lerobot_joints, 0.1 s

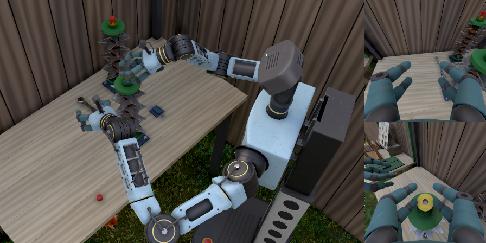R joints 67 9 -40 104 33 -86 119, 578 38 402, 75 45 -48, 51 -86 0, 28, tips 19 -22 131, 19 22 131, -19 23 131, -19 -23 131. L joints 69 63 -48 110 71 -57 109, 605 218 359, 78 -38 -50, -44 -90 0, 54, tips 19 35 131, 19 -35 131, -19 -35 131, -19 35 131. Torso joints 589. Base. Camera 20 885 1429, 22 -57 -79, -90 -43 5
{"right_j1.pos": 66.9, "right_j2.pos": 9.1, "right_j3.pos": -40.1, "right_j4.pos": 103.9, "right_j5.pos": 32.6, "right_j6.pos": -85.9, "right_j7.pos": 118.9, "right_grip.pos": 25, "right_thumb_x.pos": 18.6, "right_thumb_y.pos": -22.5, "right_thumb_z.pos": 131.0, "right_index_x.pos": 18.6, "right_index_y.pos": 22.0, "right_index_z.pos": 130.7, "right_middle_x.pos": -18.6, "right_middle_y.pos": 23.1, "right_middle_z.pos": 131.3, "right_ring_x.pos": -18.6, "right_ring_y.pos": -23.4, "right_ring_z.pos": 131.2, "left_j1.pos": 68.7, "left_j2.pos": 62.8, "left_j3.pos": -47.5, "left_j4.pos": 110.2, "left_j5.pos": 70.6, "left_j6.pos": -57.5, "left_j7.pos": 108.9, "left_grip.pos": 48, "left_thumb_x.pos": 18.6, "left_thumb_y.pos": 35.3, "left_thumb_z.pos": 130.9, "left_index_x.pos": 18.6, "left_index_y.pos": -34.9, "left_index_z.pos": 130.9, "left_middle_x.pos": -18.6, "left_middle_y.pos": -35.2, "left_middle_z.pos": 131.0, "left_ring_x.pos": -18.6, "left_ring_y.pos": 35.2, "left_ring_z.pos": 131.1, "t1.pos": 588.8, "forward.pos": 0.0, "left.pos": 0.0, "turn_left.pos": 0.0}

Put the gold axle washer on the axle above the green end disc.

{"right_j1.pos": 74.1, "right_j2.pos": 5.5, "right_j3.pos": -40.1, "right_j4.pos": 94.0, "right_j5.pos": 39.1, "right_j6.pos": -93.6, "right_j7.pos": 116.9, "right_grip.pos": 26, "right_thumb_x.pos": 18.6, "right_thumb_y.pos": -22.3, "right_thumb_z.pos": 131.2, "right_index_x.pos": 18.6, "right_index_y.pos": 22.3, "right_index_z.pos": 130.8, "right_middle_x.pos": -18.6, "right_middle_y.pos": 18.6, "right_middle_z.pos": 130.3, "right_ring_x.pos": -18.6, "right_ring_y.pos": -19.4, "right_ring_z.pos": 130.9, "left_j1.pos": 68.8, "left_j2.pos": 62.8, "left_j3.pos": -47.5, "left_j4.pos": 110.1, "left_j5.pos": 70.7, "left_j6.pos": -57.5, "left_j7.pos": 108.9, "left_grip.pos": 48, "left_thumb_x.pos": 18.6, "left_thumb_y.pos": 35.3, "left_thumb_z.pos": 130.9, "left_index_x.pos": 18.6, "left_index_y.pos": -35.0, "left_index_z.pos": 130.8, "left_middle_x.pos": -18.6, "left_middle_y.pos": -34.9, "left_middle_z.pos": 130.9, "left_ring_x.pos": -18.6, "left_ring_y.pos": 35.0, "left_ring_z.pos": 131.2, "t1.pos": 588.6, "forward.pos": 0.0, "left.pos": 0.2, "turn_left.pos": 0.0}
